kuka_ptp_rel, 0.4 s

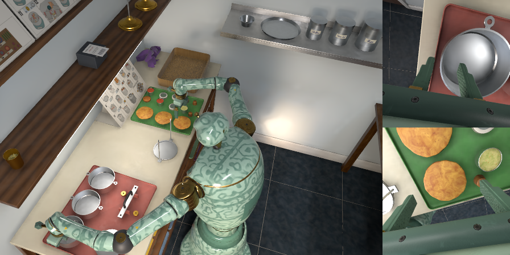R joints 112 50 -103 91 127 -102 57, 557 -303 118, 1 0 -100, 25 -97 1, 110. L joints 83 81 -71 65 113 -90 -152, 485 669 89, 21 8 -97, 30 -95 -1, 40. Torso joints 240. Base. Camera -304 800 1556, 38 -54 -75, -79 -61 4

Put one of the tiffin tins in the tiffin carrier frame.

R: PTP_REL {A1 -0.01, A2 -0.12, A3 -0.01, A4 -0.11, A5 0.02, A6 -0.02, A7 0.01}
L: PTP_REL {A1 -1.35, A2 -1.60, A3 -0.10, A4 -3.77, A5 -0.06, A6 2.04, A7 -3.28}
L: GRIP(34.2)
